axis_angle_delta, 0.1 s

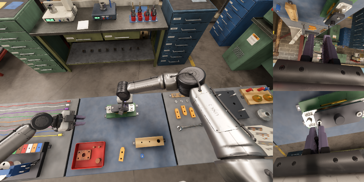R 474 12 1035, -10 2 -99, 16 99 0, 6. L 395 273 1101, 0 -71 -71, 100 0 0, 22. Base. Camera 223 -12 1691, 45 -9 -89, -19 -98 0

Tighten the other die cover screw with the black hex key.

right position: -0.1 0.0 -0.3; rotation: -0.19 -0.98 0.00 2.0; gripper: 0.0
left position: 0.0 0.0 0.0; rotation: -0.99 -0.03 0.16 0.1
base: 0.0 0.0 0.0
